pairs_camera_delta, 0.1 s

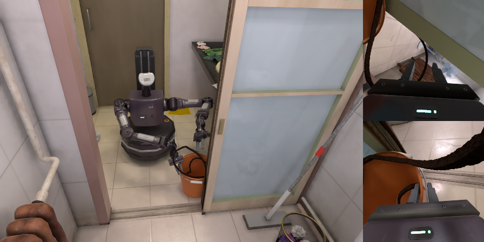R -8 391 1761, 34 94 -9, -91 31 -27, 20. L 129 190 1604, -5 83 -55, 52 -45 -73, 45. Camera 1556, 4 -83 -56

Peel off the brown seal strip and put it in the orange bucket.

R: position x=+0 y=+0 z=+0 rotation rx=-0.3 ry=+0.2 rz=-0.2 grip=-5 | L: position x=+6 y=+7 z=-2 rotation rx=-6.4 ry=+1.5 rz=+6.2
